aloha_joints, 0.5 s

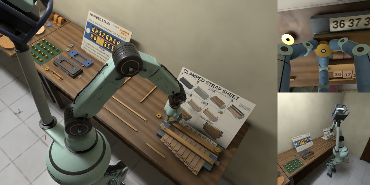R joints 35 29 109 8 36 84, 371 -274 887, 1 0 -100, -58 -81 0, 22, tips 0 -20 145, 17 9 145, -16 10 145. Torso joints 268. Base. Camera -241 -530 1954, 48 39 -79, 63 -77 0
[0.613, 0.500, 1.897, 0.146, 0.622, 1.467, 0.16, 0.000, -0.020, 0.145, 0.017, 0.009, 0.145, -0.016, 0.010, 0.145, 0.268, 0.000, 0.000, 0.000]

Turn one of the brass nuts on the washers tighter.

[0.612, 0.503, 1.892, 0.141, 0.625, 1.750, 0.05, 0.000, 0.008, 0.128, -0.019, -0.005, 0.119, 0.014, -0.014, 0.119, 0.268, 0.000, 0.000, 0.000]
